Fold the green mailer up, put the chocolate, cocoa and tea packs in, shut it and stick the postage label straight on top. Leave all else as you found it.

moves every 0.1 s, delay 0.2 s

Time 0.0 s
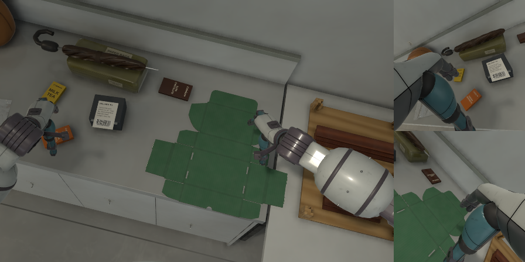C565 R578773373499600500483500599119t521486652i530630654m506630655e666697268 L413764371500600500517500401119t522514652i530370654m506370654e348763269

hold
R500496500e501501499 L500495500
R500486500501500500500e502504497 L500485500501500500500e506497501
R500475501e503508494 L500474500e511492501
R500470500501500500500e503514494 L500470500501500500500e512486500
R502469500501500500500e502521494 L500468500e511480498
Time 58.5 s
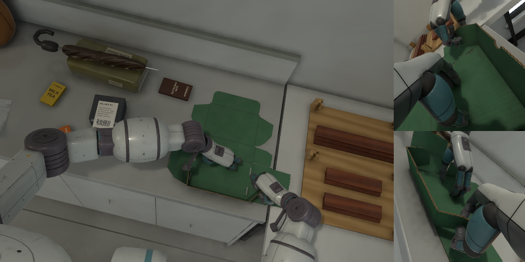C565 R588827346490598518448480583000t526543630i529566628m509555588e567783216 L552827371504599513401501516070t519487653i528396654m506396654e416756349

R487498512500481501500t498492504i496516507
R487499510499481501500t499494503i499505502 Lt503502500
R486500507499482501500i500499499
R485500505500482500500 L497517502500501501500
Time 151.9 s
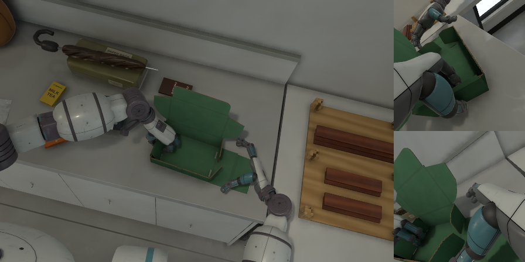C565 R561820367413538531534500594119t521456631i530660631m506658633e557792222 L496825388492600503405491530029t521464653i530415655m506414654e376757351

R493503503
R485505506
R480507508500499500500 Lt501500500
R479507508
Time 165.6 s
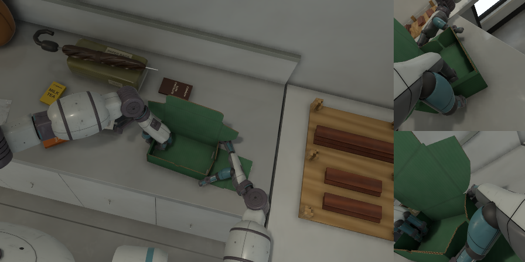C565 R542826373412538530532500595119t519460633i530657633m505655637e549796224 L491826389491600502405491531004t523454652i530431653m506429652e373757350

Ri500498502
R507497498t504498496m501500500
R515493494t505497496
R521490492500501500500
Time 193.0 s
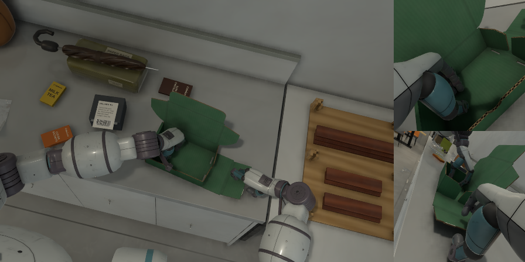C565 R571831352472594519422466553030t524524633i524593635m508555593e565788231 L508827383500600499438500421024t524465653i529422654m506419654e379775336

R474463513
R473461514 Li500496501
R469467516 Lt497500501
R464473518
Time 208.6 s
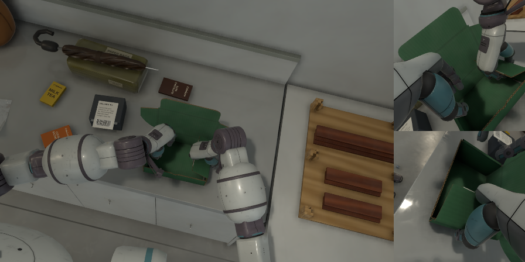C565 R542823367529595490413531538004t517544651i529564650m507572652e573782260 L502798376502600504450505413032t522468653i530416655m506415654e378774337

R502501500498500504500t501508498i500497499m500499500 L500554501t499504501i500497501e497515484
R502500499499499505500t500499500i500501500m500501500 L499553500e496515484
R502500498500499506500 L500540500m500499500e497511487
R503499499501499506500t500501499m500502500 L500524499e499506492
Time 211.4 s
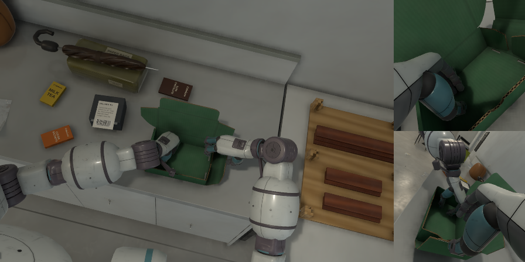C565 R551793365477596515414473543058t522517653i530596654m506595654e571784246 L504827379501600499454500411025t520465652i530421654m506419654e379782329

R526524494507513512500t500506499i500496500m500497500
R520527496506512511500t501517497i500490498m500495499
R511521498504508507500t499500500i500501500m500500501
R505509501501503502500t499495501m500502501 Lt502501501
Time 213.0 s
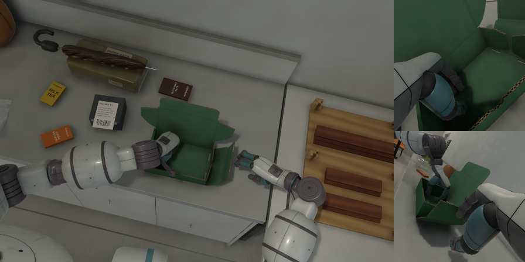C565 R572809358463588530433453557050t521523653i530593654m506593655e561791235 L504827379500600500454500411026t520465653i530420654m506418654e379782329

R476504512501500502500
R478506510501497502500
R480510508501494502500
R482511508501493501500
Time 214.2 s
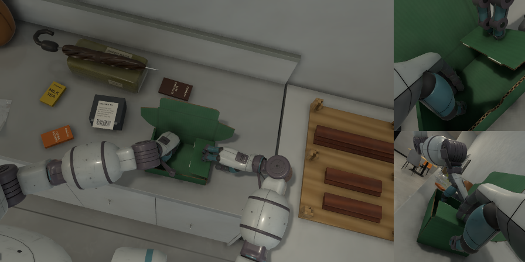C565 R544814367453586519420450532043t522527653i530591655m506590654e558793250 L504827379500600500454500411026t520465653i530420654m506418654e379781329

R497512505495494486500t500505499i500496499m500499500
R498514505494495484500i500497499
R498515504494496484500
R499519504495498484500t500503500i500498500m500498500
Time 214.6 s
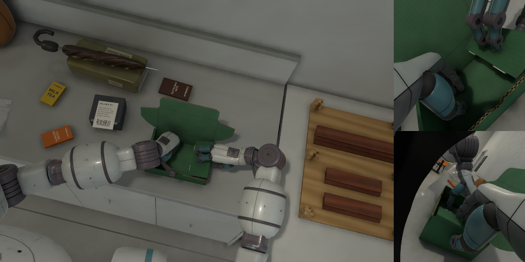C565 R541817368466594510410465525040t522529653i529588654m506590654e563790254 L504827379500600500454500411026t520465653i530420654m506418654e379781329

R502522504495500484500e505497504
R503516502497500490500
R503507501t500502500i500497500m500498500
R504502501t500502500
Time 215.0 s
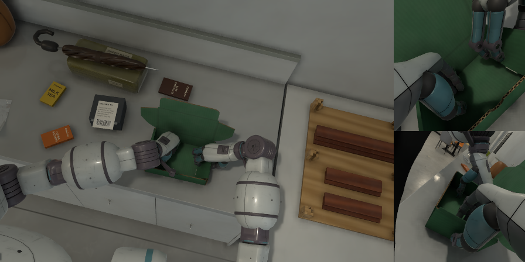C565 R541825368488599502404488524034t522533652i529587654m506588654e566788256 L504827379500600500454500411026t520465653i530420654m506418654e379782329

R504503501500500501500t500503500i500496500m500498500
R504503501500500502500t500504499i500495499m500497499
R505502500t500505499i500494499m500496499 L498513500
R505502500500500501500t500505499i500493499m500495499 L498496499
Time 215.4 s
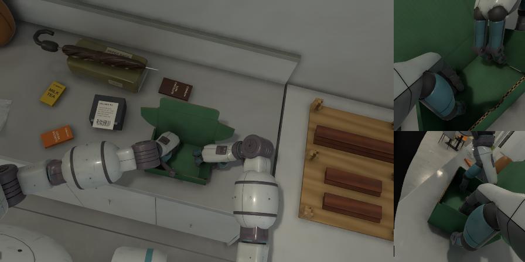C565 R542826368488599502404488524032t522535652i530587655m506588654e566788256 L504827379500600500454500411026t520465653i530420654m506418654e379782329

R505502500t500504499i500492498 L497476497t501502500e496494505
R503502500500500496500t500505499i500493499m500496500 L499458495504500498500t500506500i500494500m499495500e495491508
R499503500498500492500t500507499i500494499 L501453490507499496500t500515500i500486500m499486500e495493505
R496505499497500490500t501509498i500494499m500497499 L506465477510499495500t500519500i500482500m500481500
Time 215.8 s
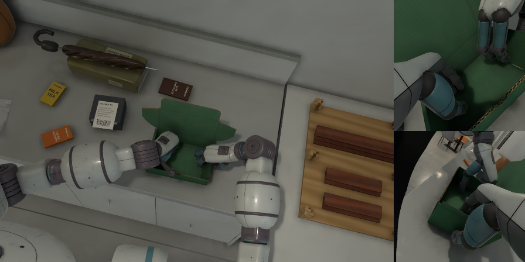C565 R544826368487599503404487524025t522538652i530583654m506585654e567787256 L504820379500600501455501411029t521466653i530417655m506417655e378780331

R497506499497500489500t502511498i500494499m500497500 L513475467512499494500t500516500i500485500
R497507499497500489500t502512497i500494499m500497500 L519488459513499494500
R497508500497500490500t502513497i500494499m500497500 L523496456514498494500e514518479
R497507499497500494500t502514496i500493499m500497499 L525501454514498493500e517519477
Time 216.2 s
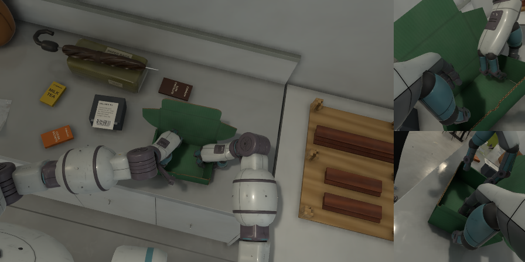C565 R544827368503600500403503524021t521539652i530579653m506582654e569785257 L508806369508598517457519412067t521485653i530398655m506398655e379783327

R498506499t502515496m500497499 L525502455514499493500e518518476
Rt502516495i500493498m500497499 L526503456513499493500e521518475
Rt502517495i500493498m500497499 L528506462513498493500e524515477
Rt502518495i500492498m500496500 L533515479510499495500e528510483
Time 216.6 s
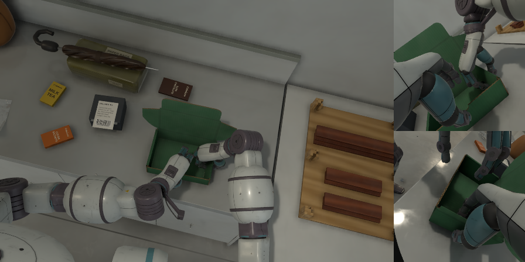C565 R544827368510599497404511524017t522541652i530577653m506579653e569785259 L519805352517591537461541417070t521487653i530397655m506397655e387791318

Rt503518495i500492498 L535520497506500497500e528505491
Rt503518494i500490497m500495499 L524516504502500499500e518501496
Rt503519494i500489497m500495498
Rt503520494i500488497m500494498
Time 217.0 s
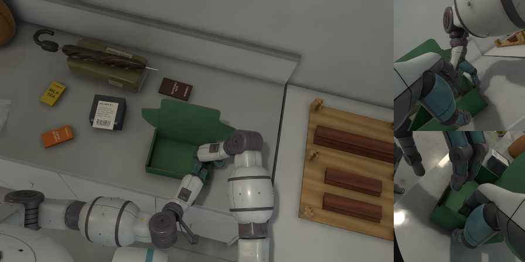C565 R544827368510599497404511524013t522543651i530576654m506578654e569785259 L533810346521585549466553423070t521488653i530397655m506397655e398794313

hold
Rt503521493i499487496m501493498
Rt503521492i499486495
Rt503522491 L503505500
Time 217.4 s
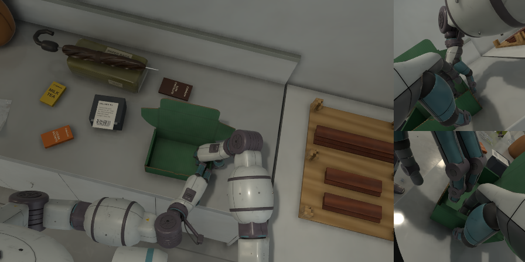C565 R543827368510599497404511524011t522545651i530575654m505577654e569785259 L533810346521585549466553423070t521488653i530397655m506397655e398793313

Rt503523491i500485495m500493497 L505511500500499500500
L505515500500498500500
Rt503524491i500483494m500491497 L502515499
L500515499
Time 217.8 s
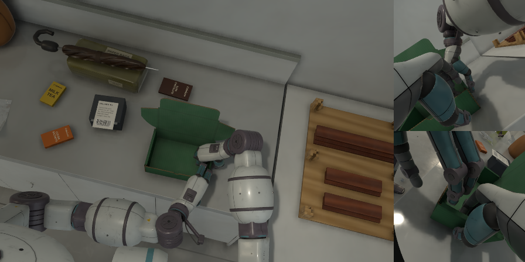C565 R544828368510599497403511524008t522547651i530575654m506577654e569785259 L535813346521585549466553422070t521488653i530397655m506397655e399794311

Rt503525489i499483493m500491496 L498515499e497501499
L498519500i500504500e497501500
Rt504526489i499482493 L498522502i500507501
L497524503i500511501
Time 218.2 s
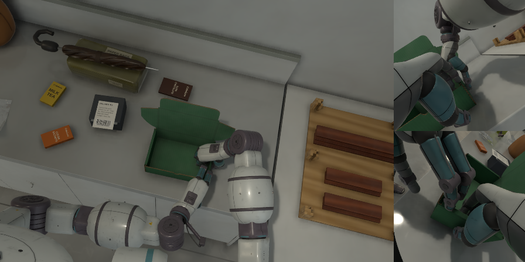C565 R544828368511599497404511524006t522548651i530573654m506575654e569785258 L535817345522584550468555423074t521488653i530390654m506397655e399795310

Rt505526489m501492497 L497527504i500516502
L496525505i498523502
Rt504524489i500481492 Li497525501
Lt499506501i497515500
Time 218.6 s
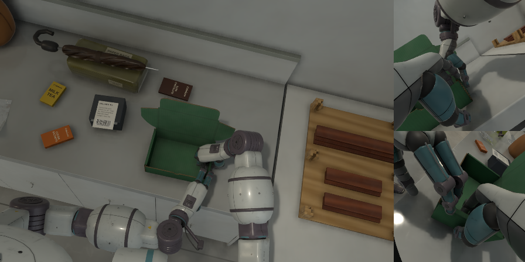C565 R543828368510599497403510524004t523550650i529574654m506574653e569785259 L535822344522583551467556424069t521483653i532391655m506397655e398796309

Lt499507501i497514499
R501504501500500500500 Lt499508501
L500508505t499510501i497510499m501499500
L505504505t499511500i496508499
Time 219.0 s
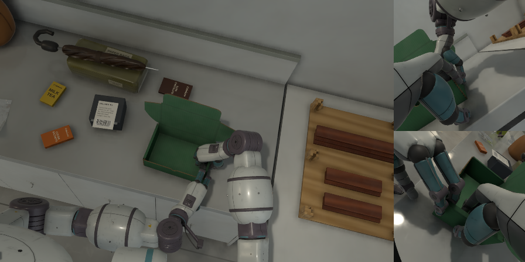C565 R543828368510599497403510524003t523550650i529574654m506574653e569785258 L535823345522585549466553422063t522482653i532400655m505397655e398796309

L507497504t499511500e508498503
L505487503t500510500i497504499e506496506
L503478503t501509500i497501500m502494500e503495507
L501471501t501500500i498498500m503493500e502495507
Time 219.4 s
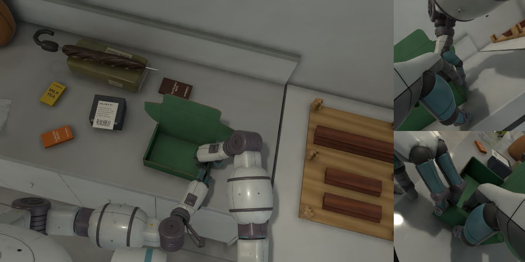C565 R543828368510599497404510524003t523550650i529574654m506574653e569785258 L536822345520585548467553422065t520488653i530405655m504402654e400795310

R499505499 L497477500t501495500i498495500m503494500
L494488500t500494500i499493500m502496500
Rt502524489 L494498501i502494500m499501500
Lt500498500i502495500
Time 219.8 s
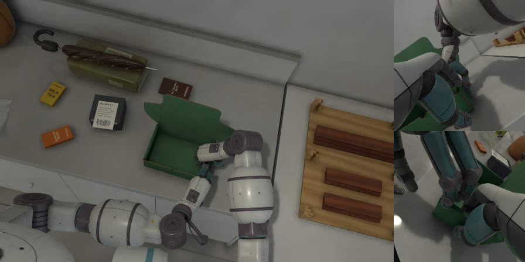C565 R543828368510599497404510524003t523550650i529574654m506574653e569785258 L535812346521585549467553422071t521490653i527403654m507395654e400794312

Li502497500
hold
Lm500501500
hold
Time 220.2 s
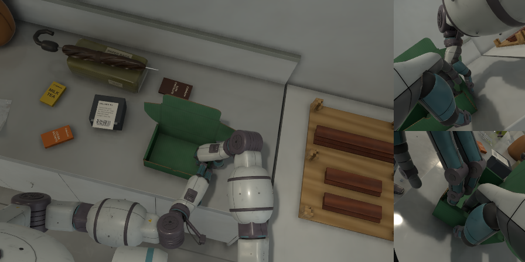C565 R543828368510599497404510524003t523550650i529574654m506574653e569785258 L534812346521585549467553422071t521488653i530397654m506396654e399794312

hold
L500500500
hold
L499500500
hold
Rt502523490i500480492m500492496
Rt501521491i500482493m500493496 L500501500
Rt500515494i500485495m500495497 L497503501500503500500
Rt500512496i500488496m500496498 L494505503500505500500
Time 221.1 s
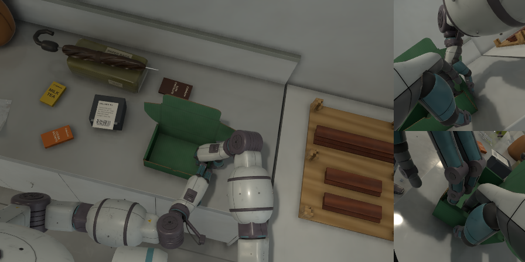C565 R543828368510599497404510524003t523550650i529574654m506574653e569785258 L534811346521585549467553422071t521488653i530397654m506396654e399794312

Rt500510497i500489497m500497499 L492506504500506500500
Rt500509498i500490497 L493507504500506500500
Rt500508497i500491497m501498499 L496510502
Rt500508497i500492497 L499513500e494499501
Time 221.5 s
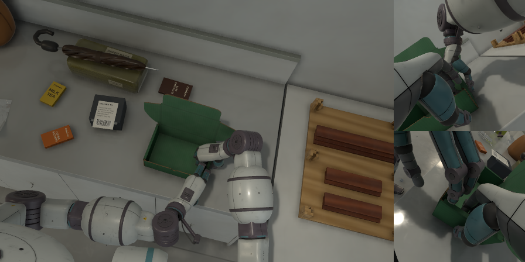C565 R543828368510599497404510524005t522549651i529574654m505574653e569785258 L532813347524585548462553425071t521488653i530397654m506396654e392793315

Rt499507498i500493498m500499500 L499515499e496500500
L499516500
Rt500509497i500492497m500498499 L499515501
Rt501511497i500490497m500496499 L500512503498500502500i501508501
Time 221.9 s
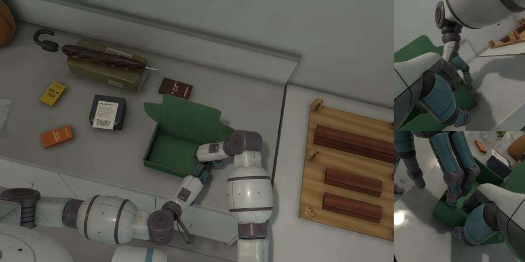C565 R543828368510599497404510524005t522548651i529574654m506574653e569785258 L531816347526584548461555426073t521488653i529392654m506397654e391793314

Rt501510497i500491497m500497499 Li501511501
Li501513501
Rt500508498i500493498 Li500514501
Rt500505499i500495499m500499500 Li500515501
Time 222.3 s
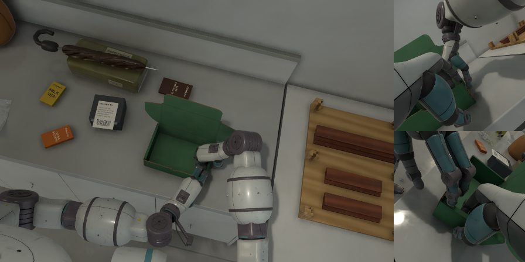C565 R543828368510599497404511524005t521548651i529573654m506573653e569785258 L531817346527583549461556427074t521488653i530389654m506397654e390793314

Rt500502500i500498500 L501507504i500516501
Rt500500499i500500499m500501500 L502505504i500517501
Ri500500499m500500499 L502502503i500518500
L502501502
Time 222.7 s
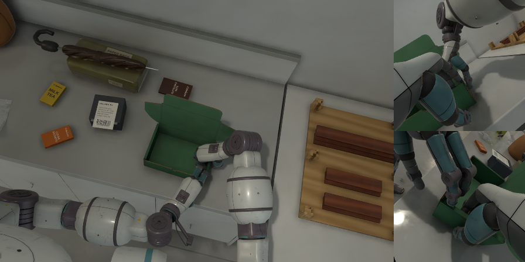C565 R543828368510599497404511524006t521547652i529574654m506573654e569785258 L531817347527583549461556427073t521488653i530392655m506397654e390793314

Rt500501500i500499500 L501502501i500515499
Rt500497501i501501500m500502501 L500505500
Rt501501500i501499500m500500501 L499510499
Rt501506499i500496499m500499500 L499515498
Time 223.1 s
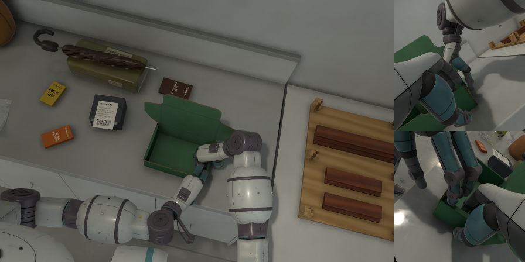C565 R543828368510599497404510524008t521546651i529575654m506574653e569785258 L531816348526584548461555426070t521488653i530398655m506397654e391793315

L498520498
L498523499i501513500e498501499
Rt501503499i500497499 L498526501i501516500
Rt501501500i500498500m500499500 L499527502i501520500
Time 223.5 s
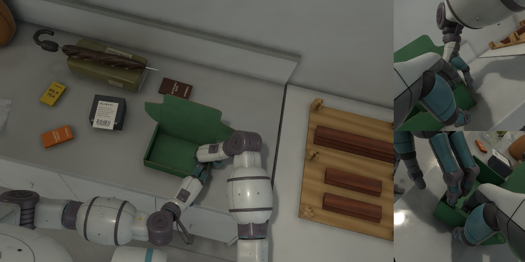C565 R543828368510599497404511524007t521547652i529574654m505574653e569785258 L531817347527583549461556427073t521488653i529392654m506397654e390793313

Rt501500500i500499500m500500501 L499526503i500523499
Rt501499500i501500500 Li499527499
Rt501499500i500501500 Li499531499
Li498534499
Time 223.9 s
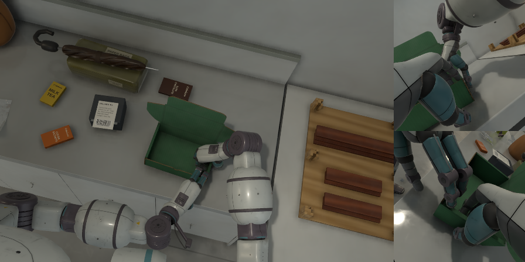C565 R543828367510599497404511524008t521545652i529574654m505574654e569785258 L531820345530581551462559429077t521488653i531384654m506396654e389794312

Li498536498
Rt500499500 Li498538498
R502501503t500496501i500500501m500501500 Li499540497
Li500542497
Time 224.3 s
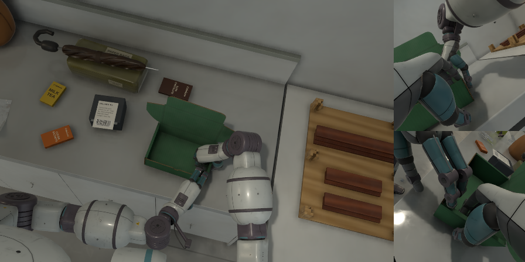C565 R543828367510599497404511524010t521544652i529575654m505574654e569785258 L531819346530580552462560429076t521488653i530385654m506397654e389794312

R502501503 Li500543496
Rt500499500 Li500544495
hold
L500523504
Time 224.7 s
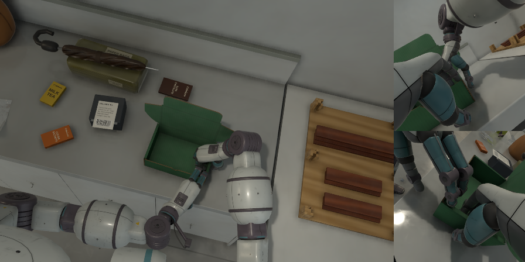C565 R543828368510599497404511524014t521541653i529575655m505575654e569785258 L531819346530580552463560429075t521488653i529388654m506397654e389794312

Rt500497500i500503499m500503500 Li500543494
Rt500493500i500507499m500507500
Li501543494
Li501543494
Li501544493
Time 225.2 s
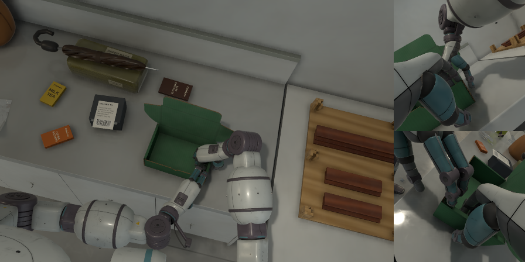C565 R543828368510599497404511524023t521536653i529579654m505580654e569785258 L531819346530580552463560429075t521488653i529389654m506397654e389794312

hold
Li499544493
Ri500500501
L500517502
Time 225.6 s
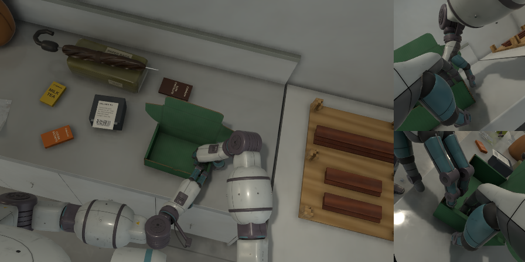C565 R543828368510599497404511524028t521534653i529582654m505582654e569785258 L531819347531580552464560429074t521488653i531390654m506397654e389794312

L501504503
R502494502500501501500i501501500 L503492503e508494510
R502481501501502503500 L503483501e509492512
R502472500502503504500 L499477492e507494508
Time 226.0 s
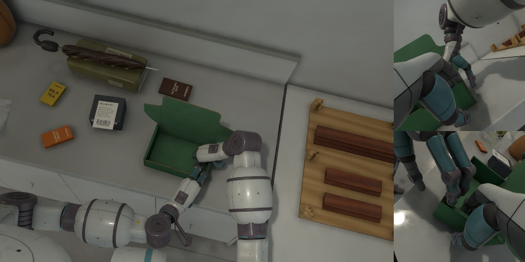C565 R543828368510599497403510524027t521534653i530581655m505582654e569785258 L531816347529581551463558428069t521488653i530399654m506397654e390793314

R501469499501503504500 L494471479i499509497e504499501
R500469498501503504500 L483472484i500476506e492498501
R500470498501503505500i499500500 L467486506t500504500i500465507m500496500e471494507
R506474494501505504500t500503500i499496500m500497500 L456496526498499501500t500507500i500464505m500493500e455489512
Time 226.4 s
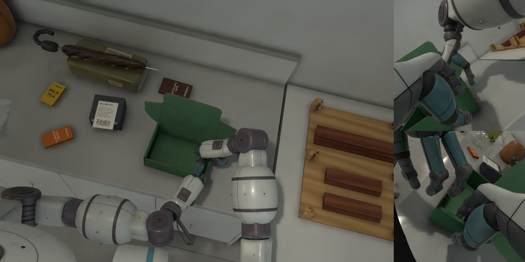C565 R544816368504600499404504528028t521534653i530582655m505582654e571784258 L530805342526584547460554426053t521487653i530431648m506397654e390792316

R515479487500507503500t500504500i500495500m500495500 L453501532497499501500t500510500i500475501m500490500e452487513
R523482480500510502500t500504500i500494500 L454500532497499502500t500510500i500484500m500490500e453485512
R525484477501513502500t500504500i500494500m500495500 L455500531496498502500e455484510
R524483478502515503500t500503500i500494500m500495500 L456498531496498502500e456482509
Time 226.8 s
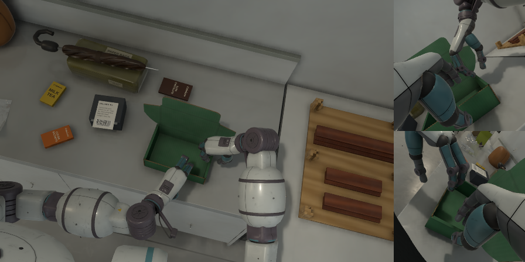C565 R548804365499600501407499537022t521537653i530579655m505579654e573782252 L511803352524586546460552424087t521495654i530389655m506388654e371787320

R522484479502516503500t500503500i500494500m500495500 L455499531496498503500e457481507
R521485480502516502500t500504500i500494500m500495500 L454500532495498503500e457479506
R522485481502516502500t500504500i500494500m500495500 L454499533495498502500e457477506
R522485480501516503500t500504500i500494500m500495500 L454500532496498502500e458476504
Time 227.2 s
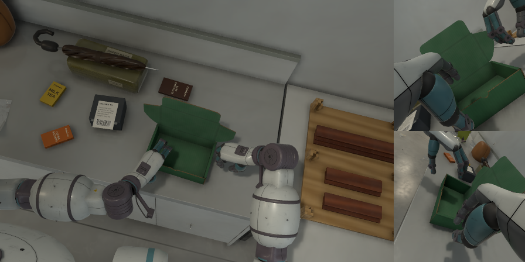C565 R558796356495600505418494556011t521540653i530572655m505573654e573783239 L492802364520589541460546421097t521501653i530383655m506383654e352778323

R522484479501516503500t500504500m500495500 L455499531496498502500e460475503
R522483480502516502500t500504500m500495500 L455498531496498502500e462474502
R522484480502516502500t500504500 L455499531496498503500e463473500
R517488484501512502500t500504500 L456499534496498503500e466472500
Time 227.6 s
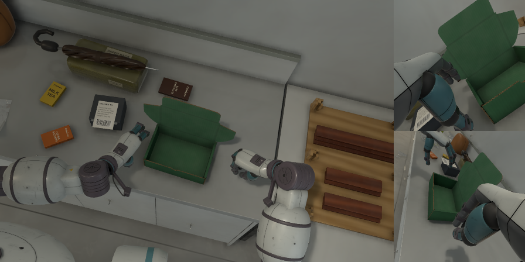C565 R568789349493599509434488574000t521545653i530565655m505567655e569785228 L472801377517592536461540417097t521501653i530383655m506383654e334768324

Rt500504500 L459496537496498502500e471471502
R502501499t500503499i500497499m500499500 L467495542495498502500e480474507
Rt501514495i499489496m501496498 L479491548495498502500e493476515
Rt503525489i499481491m501492495 L490487552496498502500e505478522
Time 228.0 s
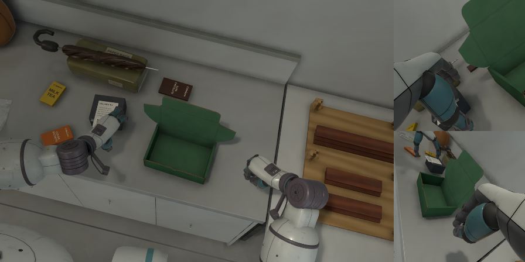C565 R573784343492599512445486582000t521549653i530565655m505564655e567785224 L453800391513594531463534414097t521501653i530383655m506383654e322756325

Rt502519493i499486494m501494497 L499485554496498502500e514481526
Rt502511496i500492496m500498499 L504485553496498502500e520483528
Rt501502499i500497499m500501501 L506484553496498502500e523483528
Rt500498500i501500500m500502501 L511486552496498502500e529485528
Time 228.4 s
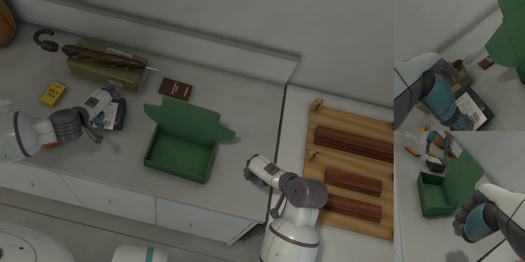C565 R574784344492599511445486582000t521552652i530563654m506561653e567785224 L449794413510596525464527411097t521501653i530383655m506383654e326747336

L522488548496498502500e538488529
L534492541497498502500e547492529
R501501500500501500500 L544496532497498502500e554495527
L550500525497498503500e558497524
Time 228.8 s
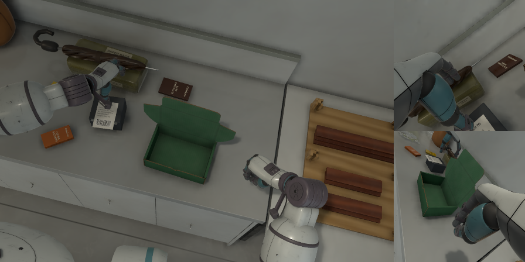C565 R573784344492599511445486582000t521549652i531565655m506563654e567785225 L455788434506598518466519408097t521501653i530383655m506383654e341741349

Rt502513495i499491496m500497498 L553502522497498503500e561497521
Rt504526489i498482492m500492496 L553506519497498502500e562498517
Rt504529487i498480491m501491495 L553511516497498502500e562499512
Rt503520491i499486493m501494497 L552516513497498502500e563500508
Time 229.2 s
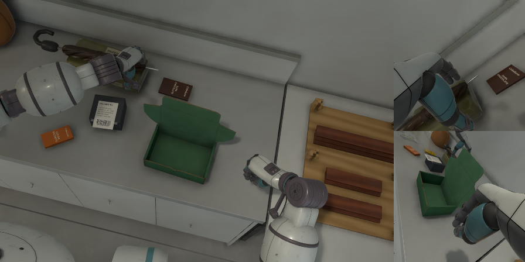C565 R574784344492599511445487583000t521551651i531563654m506562653e567785224 L475788446502599512468512406097t521501653i530383655m506383654e367740359

Rt502512495i500491496m500498499 L552521511497498502500e564500504
Rt501505498i500496498m499500500 L552523509498499502500e565499500
Rt500497500i499501500m499502501 L552523508498499502500e568498496
Rt500496500i499502500m500503501 L541519506499498502500e555498494
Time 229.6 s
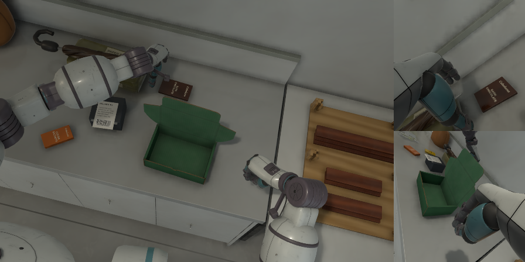C565 R574784344492599511445487583000t520553651i532563654m506561653e567785224 L496795452499600506470505405097t521501653i530383655m506383654e394738362

R500501499i500501501m500502501 L520511502500499501500
hold
Rt501505499i500496499m500498499
Rt503519494i499486494m501494497
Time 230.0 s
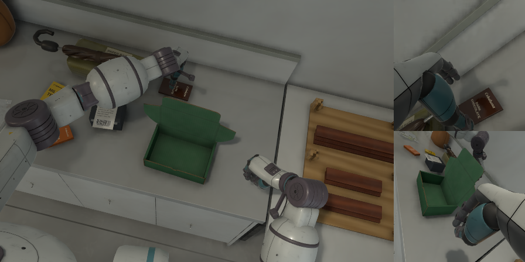C565 R574785344492599511445486583000t520549651i531566655m506564654e567785224 L510801455497600503471502404097t521501653i530383655m506383654e409738361

R500501500t504530487i498479490m501490495 L501502499
Rt503523490i498484492m501492496
R501501499t503514494i500489495m500495498 L503502499
R499500498t502506497i502494497m500498499 L502502499
